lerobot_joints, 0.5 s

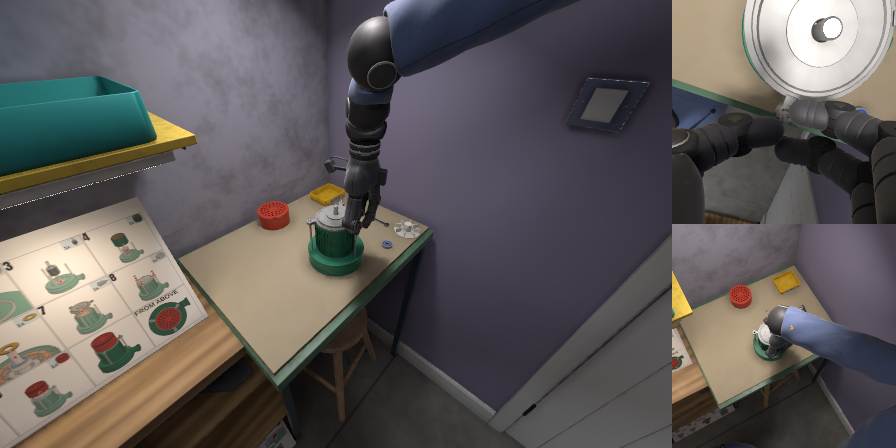R joints 143 29 -132 123 -55 30 -149, 625 -144 163, 1 0 -100, 83 -56 0, 0, tips 0 -12 159, 15 13 162, -15 4 157. Torso joints 524. Base. Head -8 36. Camera 141 -17 535, 80 -12 -59, -15 -99 0
{"j1.pos": 142.8, "j2.pos": 28.7, "j3.pos": -132.2, "j4.pos": 123.4, "j5.pos": -55.4, "j6.pos": 30.4, "j7.pos": -148.5, "grip.pos": 0, "thumb_x.pos": 0.0, "thumb_y.pos": -11.6, "thumb_z.pos": 159.3, "index_x.pos": 15.2, "index_y.pos": 12.8, "index_z.pos": 162.4, "middle_x.pos": -15.2, "middle_y.pos": 3.7, "middle_z.pos": 157.5, "t1.pos": 524.4, "forward.pos": 0.0, "left.pos": 0.0, "turn_left.pos": 0.0, "pan.pos": -8.4, "tilt.pos": 36.2}

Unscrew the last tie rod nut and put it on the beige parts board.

{"j1.pos": 139.1, "j2.pos": 30.9, "j3.pos": -126.2, "j4.pos": 123.3, "j5.pos": -61.3, "j6.pos": 29.6, "j7.pos": -111.4, "grip.pos": 9, "thumb_x.pos": 0.0, "thumb_y.pos": -19.2, "thumb_z.pos": 159.3, "index_x.pos": 15.2, "index_y.pos": 19.3, "index_z.pos": 161.3, "middle_x.pos": -15.2, "middle_y.pos": 15.4, "middle_z.pos": 159.5, "t1.pos": 522.8, "forward.pos": 0.2, "left.pos": 0.0, "turn_left.pos": 0.0, "pan.pos": -8.3, "tilt.pos": 36.2}
